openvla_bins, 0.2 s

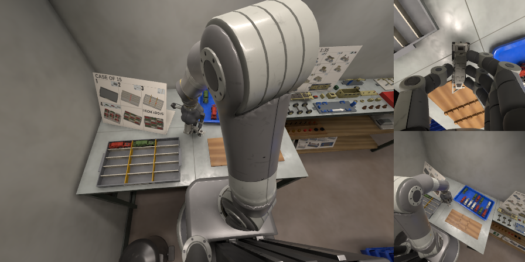R -21 -23 794, 3 49 87, 43 -79 43, 21, tips 0 -24 175, 30 21 178, 0 21 178, -30 21 178. Base. Head -5 57. Camera 770, 0 -54 -84

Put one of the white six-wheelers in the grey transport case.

92 147 119 129 106 93 10 128 128 128 128 128 128 128 128 128 128 128 128 128 128 128 128 128
